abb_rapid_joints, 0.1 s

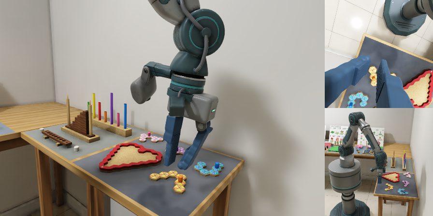R joints 53 27 110 6 49 -48, 336 -372 113, 0 13 -99, 15 98 12, 18. Torso joints 135. Camera -40 -505 307, 90 39 -21, 40 -91 5
MoveAbsJ [53.0,26.7,110.1,6.0,48.9,-48.5], vmax, fine, tool0;
g_MoveTo 18.0;
Set_torso [135.3];

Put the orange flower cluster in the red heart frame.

MoveAbsJ [49.8,33.6,105.4,10.7,48.1,-45.3], vmax, fine, tool0;
